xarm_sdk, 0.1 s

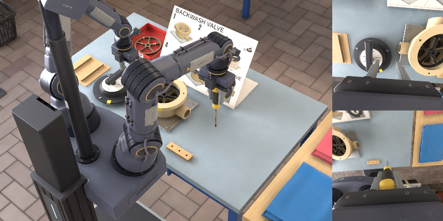R 315 -305 345, -1 0 -100, 0 -100 0, 29. L 386 195 144, 0 0 -100, -1 -100 0, 46. Base. Camera -645 -980 1540, 50 47 -73, 65 -76 -5
right.set_servo_cartesian([314.6, -304.7, 345.1, -179.9, 0.3, 0.2])
right.set_gripper_position(223)
left.set_servo_cartesian([385.7, 195.1, 144.1, 179.9, -0.2, -0.4])
left.set_gripper_position(359)
base.move(0.0, 0.0, 0.0)

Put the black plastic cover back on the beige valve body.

right.set_servo_cartesian([314.5, -304.4, 345.4, -180.0, 0.3, 0.2])
right.set_gripper_position(0)
left.set_servo_cartesian([370.1, 240.4, 144.1, 179.9, -0.2, -0.4])
base.move(-0.1, 0.1, 0.0)
